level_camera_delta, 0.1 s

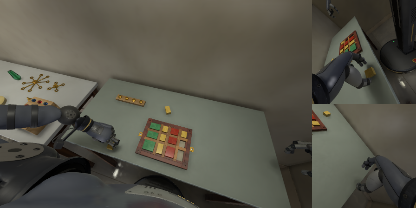R 512 469 97, 0 100 0, -7 0 100, 54, tips 15 12 124, 24 81 126, 6 81 126, -10 40 66, -21 39 59. L -232 583 202, 0 100 0, -97 0 23, 48, tips 15 -15 125, 24 -78 125, 6 -79 125, -10 -40 66, -21 -39 60. Base. Camera 634, 0 80 60, 100 0 0

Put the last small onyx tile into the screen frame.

R500500500500500500500t500500500i500500500m500500500r500500500l499500500 L499500500500500500501t500500500r500500500l500500500 B500500500
